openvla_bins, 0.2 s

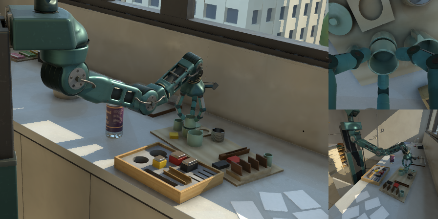R 103 25 1964, -6 93 35, -25 33 -91, 42, tips 0 -29 152, 25 15 152, -26 15 152. Base. Camera 1663, 7 -94 -35

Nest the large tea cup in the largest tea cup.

127 132 129 128 128 128 47 128 128 128 128 128 128 128 128 128 128 128 128
